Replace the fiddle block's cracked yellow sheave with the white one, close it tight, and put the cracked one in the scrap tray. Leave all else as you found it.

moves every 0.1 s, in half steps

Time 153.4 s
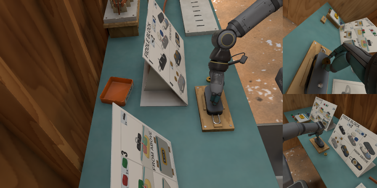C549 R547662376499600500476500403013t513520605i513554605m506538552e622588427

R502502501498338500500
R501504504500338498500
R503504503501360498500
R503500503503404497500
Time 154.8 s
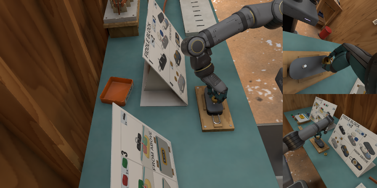C549 R547660376500600500566500425013t513521604i513555605m506538552e601609421

R498490515500542500500
R493480531500586500500
R486476559500622500500e590430578
R483480579500636500500
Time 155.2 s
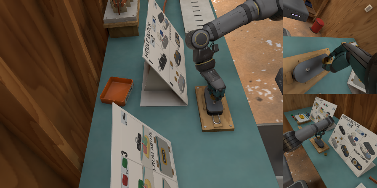C549 R546658380500600500538501408013t513522604i513555605m506538552e607603427

R476490601498642500500
R474496616498642500500
R472500627498644500500
R473504629498636500500
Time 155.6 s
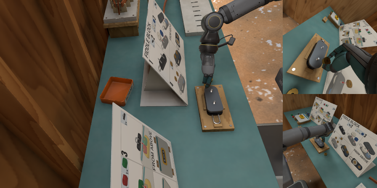C549 R542657396500600500463500407013t513522604i513555605m506538552e624591434

R474522626500600500500
R478546615
R482572583500522500500
R489588546
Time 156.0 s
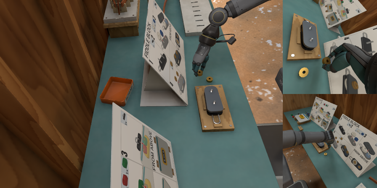C549 R539661413500600500428500430012t513522604i513555605m506538552e629589435

R496580516
R500564502t501510498i501491498
R500538500t500503499i500497499
Rt500499500i500501500
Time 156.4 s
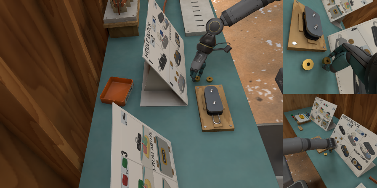C549 R538673416500600499427500431013t513522604i513555605m506538552e626594438

Ri500501500
Rt500498500i500502500
Rt500498500i500502500
Rt500494500i500506500m500499502
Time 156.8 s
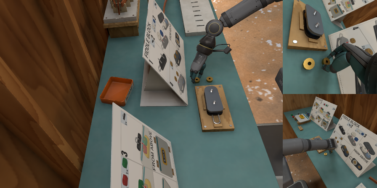C549 R538675416500600500427500431016t513519604i513558605m506538552e625594439

Ri500507500m500499505
Ri500505500m500499507
Rm500499506
Rm499500505
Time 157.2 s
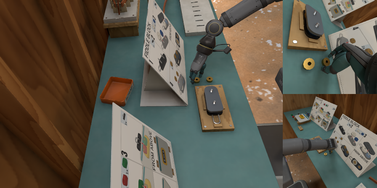C549 R538675416500600500427500431024t513514604i513564605m506537558e625594438

hold
Rm500500502
hold
Rm500500501
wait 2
R500474500t500495500i500506500
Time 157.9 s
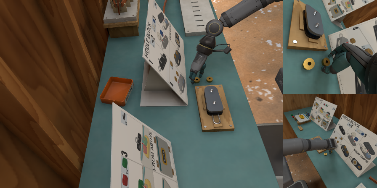C549 R538675416500600500427500431024t513514604i513564605m505537562e625594438

R500446498500504500500t500489500i500511500
R503410489500522500500t500484500i500516500
R507396471500544500500
R519414429500560500500
